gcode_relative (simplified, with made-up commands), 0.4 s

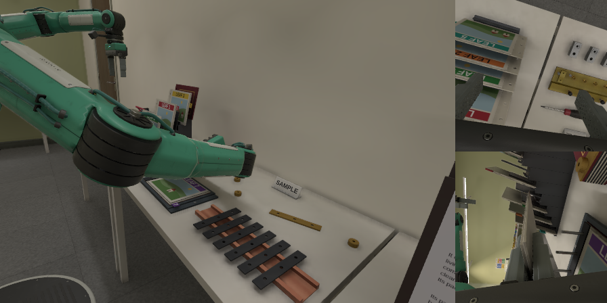R 602 -319 144, 12 99 -9, 32 -12 -94, 5. L 543 197 363, 0 0 -100, 0 100 0, 110. Base. Camera 97 -930 395, 69 66 -31, 71 -71 6

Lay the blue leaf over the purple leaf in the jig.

T1 G91 G1 X-34.9 Y-18.2 Z-42.1 A0.8 B14.7 C-0.4 S0.2
T2 G91 G1 X0.0 Y-0.3 Z0.1
